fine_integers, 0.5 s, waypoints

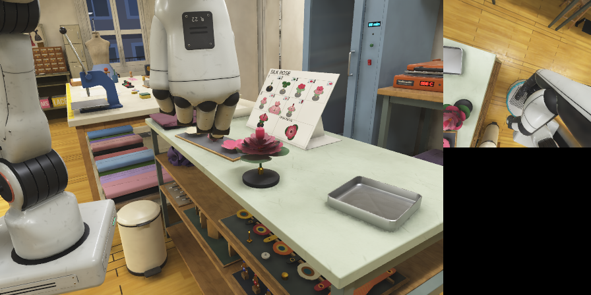R 444 -217 296, 6 77 -64, -6 -64 -77, 30, tips 21 30 176, 22 102 178, 9 61 105, -14 57 94, -30 56 84. Base. Camera 364 -680 398, 19 92 -34, 97 -22 -6
44401,-21698,29593,-22646,974,-415,3039,2096,3012,17628,2204,10215,17807,879,6147,10546,-1371,5712,9366,-3049,5553,8431,0,0,0

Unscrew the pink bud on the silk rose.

57313,-7308,23855,-26430,4295,2835,2987,2093,3008,17617,2178,10251,17809,874,6194,10544,-1375,5720,9416,-3008,5585,8441,-22,22,1
